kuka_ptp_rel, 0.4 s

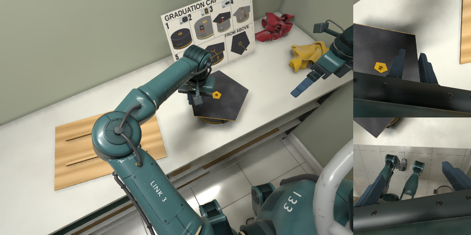R joints 105 57 -78 112 -66 96 -142, 394 -193 251, 1 25 -97, 39 -89 -23, 110. L joints 113 25 -114 86 -67 79 26, 505 115 147, -1 0 -100, 48 88 0, 26. Torso joints 305. Base. Camera 139 246 754, 47 -7 -88, -28 -96 -7

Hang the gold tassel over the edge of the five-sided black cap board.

L: PTP_REL {A1 0.36, A2 12.50, A3 -3.07, A4 2.24, A5 -2.29, A6 0.34, A7 -0.18}
L: GRIP(23.5)
